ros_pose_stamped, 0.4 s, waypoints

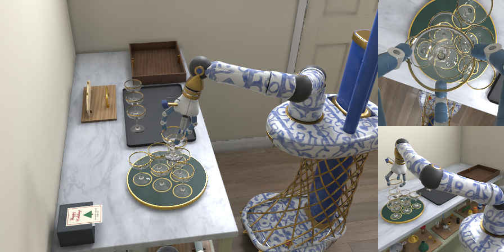R 655 159 245, 33 8 -94, -23 -96 -17, 71, tips 0 -49 147, 43 26 146, -27 16 146. Camera 924 1262 1135, -22 -77 -60, -96 26 1
pose: {position: {x: 0.6551, y: 0.1593, z: 0.2448}, orientation: {x: -0.976, y: 0.128, z: -0.162, w: 0.064}}
gripper: {position: 0.0713}
thumb: {thumb_x: 0.0000, thumb_y: -0.0492, thumb_z: 0.1466}
index: {index_x: 0.0430, index_y: 0.0259, index_z: 0.1464}
middle: {middle_x: -0.0273, middle_y: 0.0157, middle_z: 0.1459}

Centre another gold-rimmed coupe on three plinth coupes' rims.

pose: {position: {x: 0.6558, y: 0.1655, z: 0.2372}, orientation: {x: -0.977, y: 0.124, z: -0.161, w: 0.064}}
gripper: {position: 0.0564}
thumb: {thumb_x: 0.0000, thumb_y: -0.0393, thumb_z: 0.1456}
index: {index_x: 0.0307, index_y: 0.0161, index_z: 0.1444}
middle: {middle_x: -0.0183, middle_y: 0.0124, middle_z: 0.1435}
